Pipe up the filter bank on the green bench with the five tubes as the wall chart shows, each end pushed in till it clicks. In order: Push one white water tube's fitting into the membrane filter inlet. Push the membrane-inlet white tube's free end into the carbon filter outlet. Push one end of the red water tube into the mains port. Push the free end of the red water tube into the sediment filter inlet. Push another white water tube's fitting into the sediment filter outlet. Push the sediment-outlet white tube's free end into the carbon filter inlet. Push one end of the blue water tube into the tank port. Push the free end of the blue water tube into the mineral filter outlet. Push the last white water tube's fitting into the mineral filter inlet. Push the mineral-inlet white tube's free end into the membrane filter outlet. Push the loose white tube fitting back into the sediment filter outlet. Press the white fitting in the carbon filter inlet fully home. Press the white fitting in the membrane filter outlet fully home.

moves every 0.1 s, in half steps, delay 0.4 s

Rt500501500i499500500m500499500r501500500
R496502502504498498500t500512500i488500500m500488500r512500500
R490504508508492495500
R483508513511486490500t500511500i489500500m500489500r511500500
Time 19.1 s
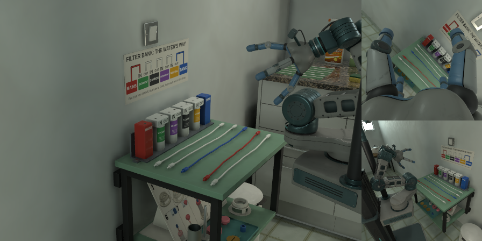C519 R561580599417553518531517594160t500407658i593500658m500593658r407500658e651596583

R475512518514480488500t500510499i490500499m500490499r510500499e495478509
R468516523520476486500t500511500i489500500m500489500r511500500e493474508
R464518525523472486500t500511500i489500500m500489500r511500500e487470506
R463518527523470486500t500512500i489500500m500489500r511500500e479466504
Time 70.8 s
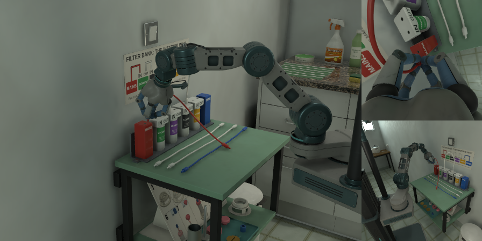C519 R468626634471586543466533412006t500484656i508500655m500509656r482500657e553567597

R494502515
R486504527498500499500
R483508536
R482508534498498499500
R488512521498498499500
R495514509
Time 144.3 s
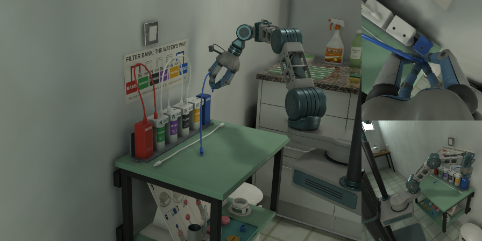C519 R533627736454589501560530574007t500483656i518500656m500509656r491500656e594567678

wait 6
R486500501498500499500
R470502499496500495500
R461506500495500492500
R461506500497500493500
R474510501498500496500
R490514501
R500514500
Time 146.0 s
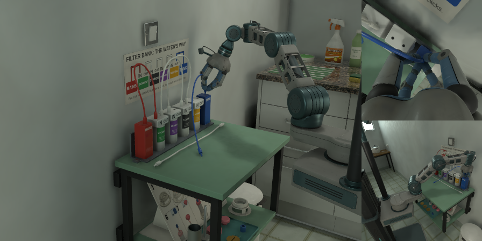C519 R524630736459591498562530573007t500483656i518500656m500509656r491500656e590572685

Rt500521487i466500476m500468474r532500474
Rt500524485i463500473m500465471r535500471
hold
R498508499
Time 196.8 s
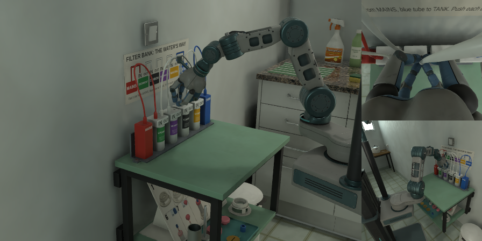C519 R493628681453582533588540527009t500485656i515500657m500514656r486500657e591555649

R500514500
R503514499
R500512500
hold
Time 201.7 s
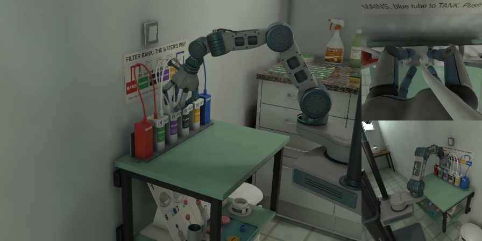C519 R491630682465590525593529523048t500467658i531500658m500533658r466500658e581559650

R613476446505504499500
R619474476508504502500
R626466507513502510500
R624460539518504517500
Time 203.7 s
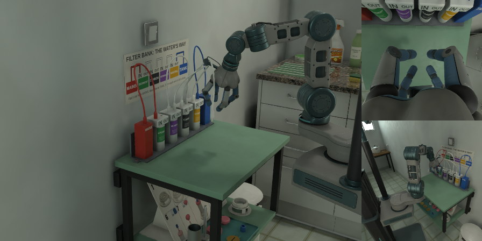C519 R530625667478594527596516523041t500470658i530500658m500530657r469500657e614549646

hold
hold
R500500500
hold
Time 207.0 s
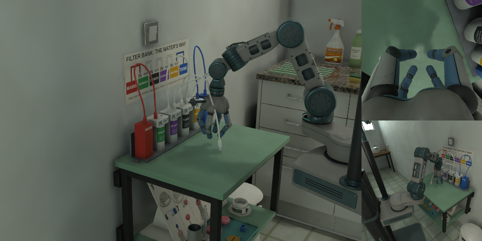C519 R527659671494600504537498593041t500470658i530500658m500530657r469500657e591557655

R500500500
hold
hold
hold
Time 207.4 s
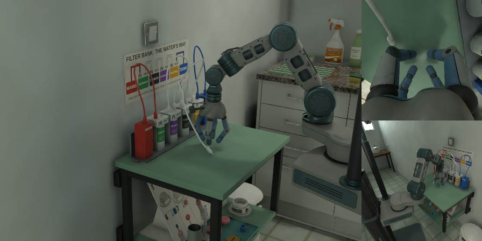C519 R526664673497600501525500597041t500470658i530500658m500530657r469500657e587560657

hold
hold
hold
hold
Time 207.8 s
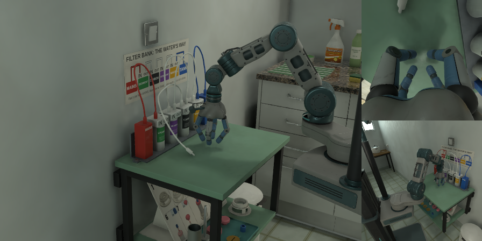C519 R526664673496600501525500597041t500470658i530500658m500530657r469500657e587560657

hold
R500494496500486500500t500505500i495500500m500495500r505500500
R501488494501472498500
R502480489503456499500i495500500r505500500
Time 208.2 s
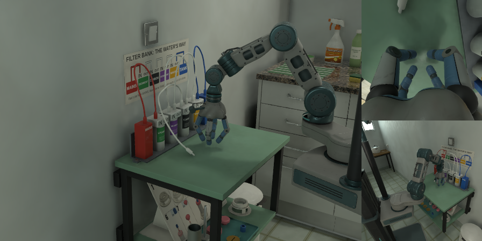C519 R526664673496600501525500597041t500470658i530500658m500530657r469500657e587560657

R501476487504442498500t500507497i490500496m500491496r509500496
R503472483502430497500t500501500i499500500m500499500r501500500
R501470482502424497500t500499500e516498496
R501468482502424497500
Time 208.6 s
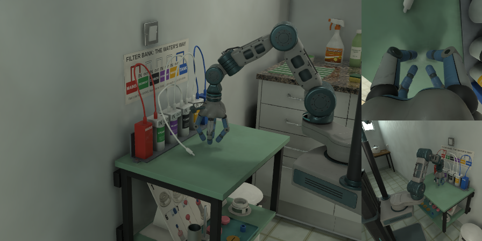C519 R526663672497600501515499599035t500473658i527500658m500527657r472500657e587559657

R504468481502424497500
R502468480502422497500
R503468483500422496500
R503468483500422496500
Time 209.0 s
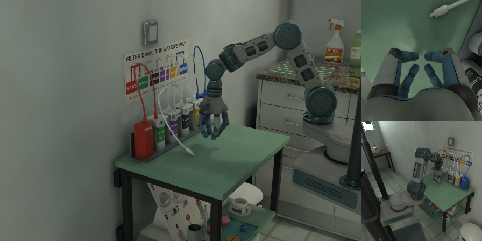C519 R526657668497600502465497594028t500476657i523500657m500523656r477500656e590558655

R501470482502422497500
R500472481502422497500
R497472482500422496500
R490478482500424496500
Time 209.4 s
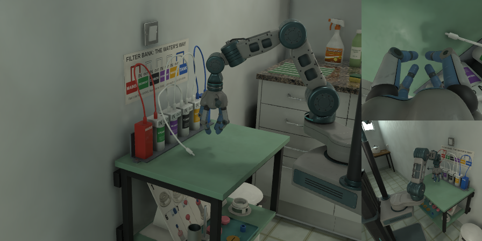C519 R527650665499600502419498559031t500475657i525500657m500525657r475500657e593556654

R484482484500424496500
R479486485500422496500
R476490486500422496500
R471494485499422495500
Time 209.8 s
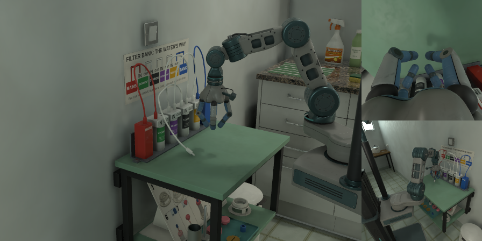C519 R527644661500600503400500503031t500475657i525500657m500525657r475500657e595555652

R467496485499422495500
R466496487500424496500
R466496487500424496500
R467496485498422496500
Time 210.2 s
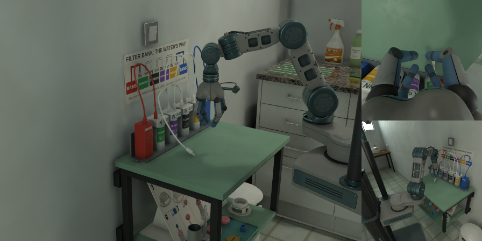C519 R522640657501600503415503447031t500475657i525500657m500525657r475500657e591556650

R467498485498422496500
R467496485498422496500
R466496487498424496500
R469496486498428496500
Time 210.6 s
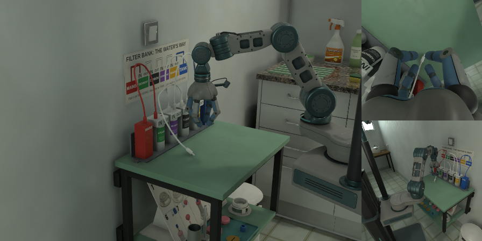C519 R515639654504600504459505409031t500475657i525500657m500525657r475500657e583559648

R472498488498436496500
R478498489499450497500
R485498494499464497500
R493498496500480500500
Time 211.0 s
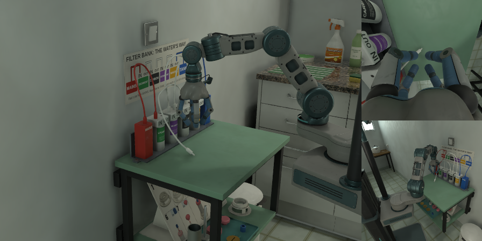C519 R508638651505600504517503401031t500475657i525500657m500525657r475500657e576562645

hold
hold
R499514502499502497500
R499532502500502496500
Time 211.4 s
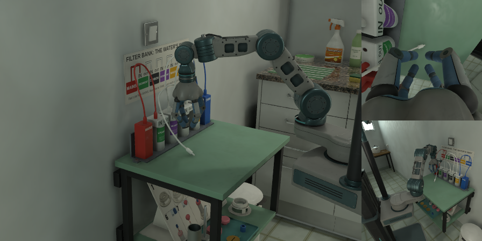C519 R503638649506600504553500415031t500475657i525500657m500525657r475500657e570565643

R498550503501502494500
R500562504501504491500e474532505
R499572506501504491500
R499576506501504491500
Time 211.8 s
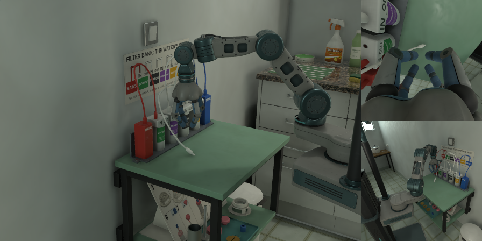C519 R503639649506600504555500417031t500475657i525500657m500525657r475500657e570565643

R502566504
R505554503
R507538504
R504524500
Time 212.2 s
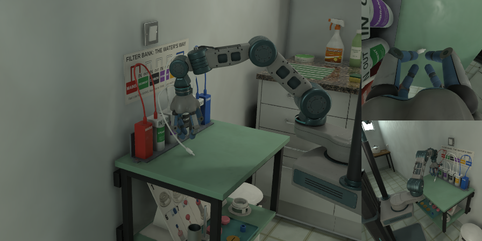C519 R503652650513599505553497416031t500475657i525500657m500525657r475500657e564571643

R503512499
hold
hold
hold
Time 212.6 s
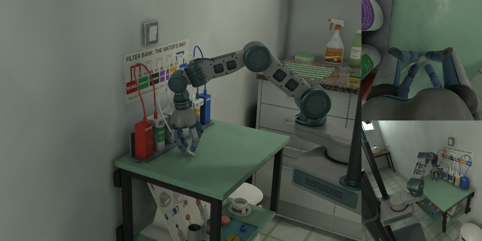C519 R503664651515599505552496415031t500475657i525500657m500525657r475500657e561576644

hold
R499500502497502498500t500505500i495500500m500496500r505500500
R499500502493504496500
Rt500505500i495500500m500495500
R502500501t500505500i495500500m500495500r505500500
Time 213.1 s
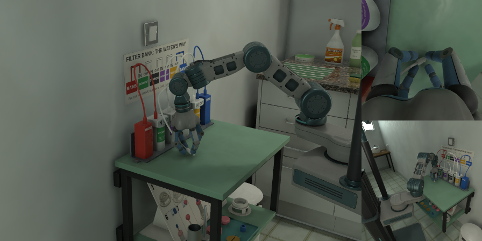C519 R504666650515599505552496415031t500475657i525500657m500525657r475500657e561576644

Rt500505500i495500500m500495500r505500500
Rt500505500i495500500m500495500r505500500
Rt500499500i495500500m500495500r499500500
Ri495500500m500498500
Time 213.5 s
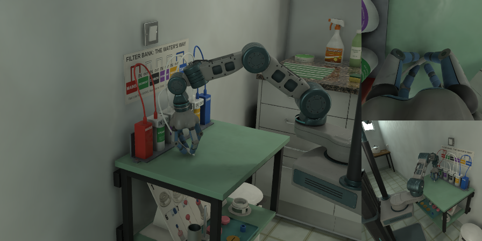C519 R504666651517599502551493414023t500479657i521500657m500521657r479500657e560577646

Rt500506497i492500496m500492496r510500496
Rt500517491i478500486m500478486r525500486
Rt500523487i470500478m500470479r534500479
Rt500519489i473500481m500473482r530500481
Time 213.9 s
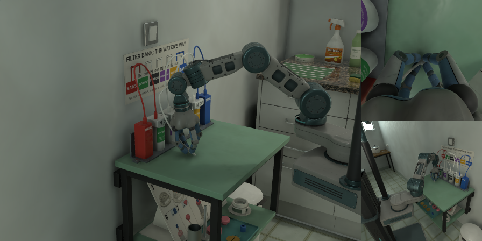C519 R504666651517599502551493414014t500483658i516500658m500516658r483500658e560577646

hold
Rt500520488i474500481m500473482r532500479
Rt500522486i470500478m500470478r535500475
Rt500525484i467500474m500467474r538500471
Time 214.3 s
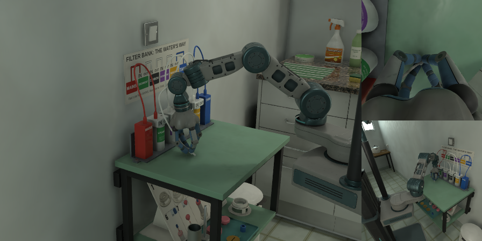C519 R504666651517599502551493414008t500485656i512500656m500513656r484500657e560577646

R500498500t500526483i466500473m500466473r539500470
R500482500503502502500
R500462500506506506500
R498434499509514512500
R495414501513520517500
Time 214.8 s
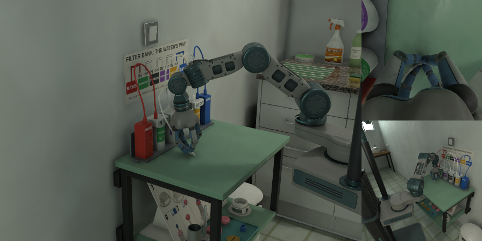C519 R504666651517599502551493414007t500486656i511500655m500512655r484500657e560577646

R487410502516526524500
R481416500519530530500
R477422503518534532500
R476428502517534534500
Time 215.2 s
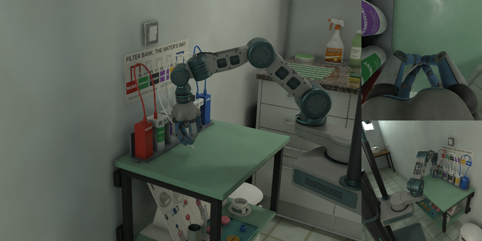C519 R503655651510599506544501410006t500486656i510500655m500512655r484500657e564572644

R473434503516532535500
R469438505515532534500
R461456511513528533500
R449476519509524531500e491512492
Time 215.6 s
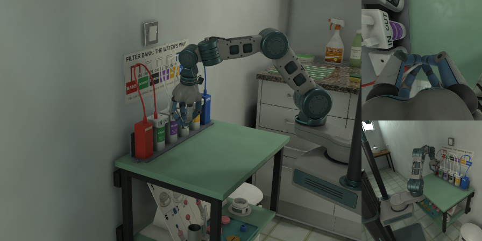C519 R498637652491598518520520404006t500486656i510500655m500512655r484500657e573563639

R452494522506516522500
R460506520503510514500
R476508509
hold
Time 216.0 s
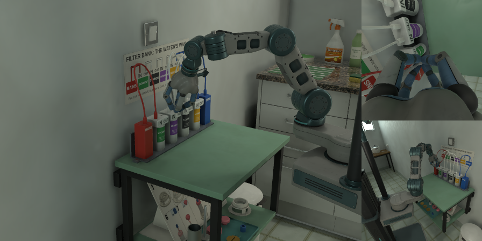C519 R490625654472591531492530405006t500486656i510500655m500512655r484500657e577559635

hold
hold
hold
R491500511502500501500
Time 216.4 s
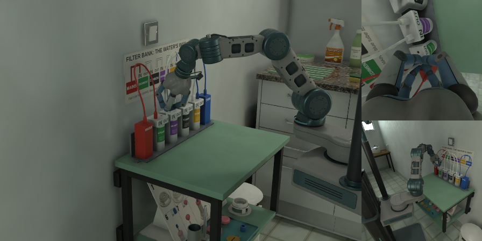C519 R483626657466587535483531406006t500486656i510500655m500512655r484500657e573563635

R481502524
R477506531502500501500
R477508531502500504500
R484510519
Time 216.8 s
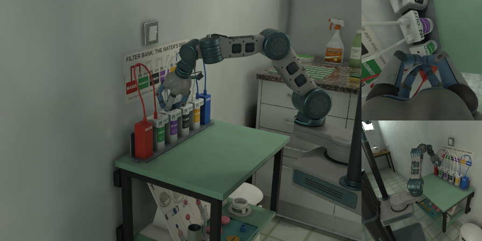C519 R483626658466587535483531407006t500486656i510500655m500512655r484500657e573563635

R493514508
R499514502
R500514500
R500516500
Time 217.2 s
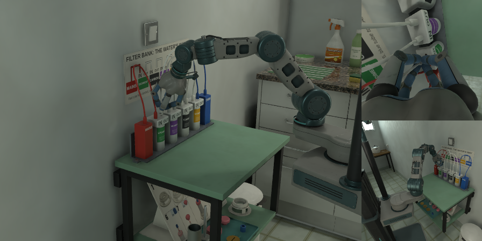C519 R478627664465586537483532407006t500486656i510500655m500512655r484500657e570565636

R500520500501500498500
R500520500
R498516496
hold
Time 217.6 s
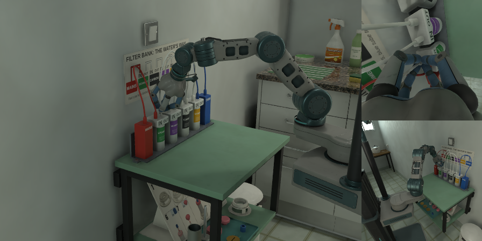C519 R478629664464586537482532407006t500486656i510500655m500511655r484500657e569566637

hold
R499516497
R499522497500500496500
R499528497
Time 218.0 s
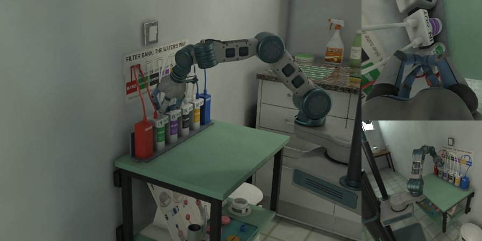C519 R478631665464585538482533407006t500486656i510500655m500511654r484500657e569566637

R499532497499498495500
R498534499497498493500
R498536499495498492500
R498536499493500491500
